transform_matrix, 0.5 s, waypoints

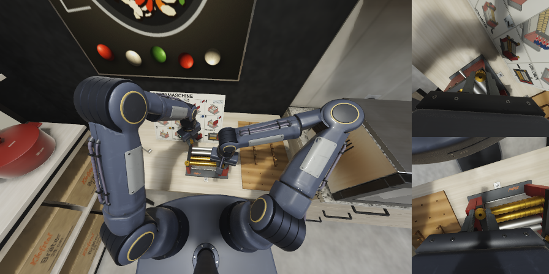R 306 -97 977, 0 1 -100, 31 95 1, 25. L 453 51 977, 0 0 -100, 66 -75 0, 23. Base. Head -3 55. Camera 45 -5 1596, 57 -3 -82, -6 -100 0
right matrix: -0.951 0.309 0.000 0.306 0.309 0.951 0.006 -0.097 0.002 0.006 -1.000 0.977; gripper: 0.025
left matrix: 0.749 0.663 -0.001 0.453 0.663 -0.749 0.004 0.051 0.002 -0.003 -1.000 0.977; gripper: 0.023
base: 0.000 0.000 0.000
head: -0.060 0.959

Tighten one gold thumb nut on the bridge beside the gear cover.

right matrix: -0.138 0.990 0.004 0.306 0.990 0.138 0.003 -0.097 0.002 0.004 -1.000 0.977; gripper: 0.017
left matrix: 0.942 -0.335 0.005 0.454 -0.335 -0.942 0.000 0.051 0.005 -0.002 -1.000 0.978; gripper: 0.018
head: -0.058 0.958
